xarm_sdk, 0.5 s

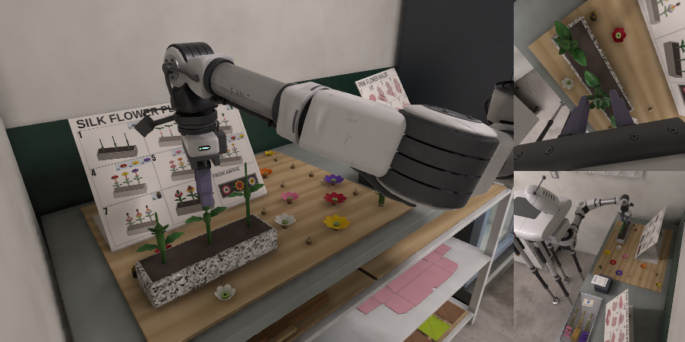R 569 444 168, 0 0 -100, 96 -30 0, 34. Base. Camera 73 671 443, 75 -52 -40, -58 -81 -4
arm.set_servo_cartesian([569.2, 443.8, 167.9, 179.8, -0.1, 72.8])
arm.set_gripper_position(261)
base.move(0.0, 0.0, 0.0)

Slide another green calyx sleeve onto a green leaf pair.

arm.set_servo_cartesian([569.2, 443.9, 156.9, 179.8, 0.0, 72.7])
arm.set_gripper_position(377)
